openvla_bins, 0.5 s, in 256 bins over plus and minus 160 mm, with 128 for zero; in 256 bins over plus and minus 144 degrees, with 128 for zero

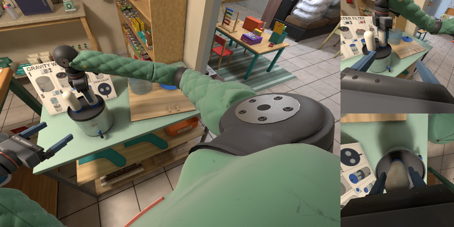R -405 -89 726, 0 63 78, 42 70 -57, 60. L -404 64 508, 34 -51 79, 92 34 -18, 110. Base. Camera 731, 0 -63 -78

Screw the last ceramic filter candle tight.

128 127 126 128 112 108 140 128 128 128 128 128 128 255 128 128 128
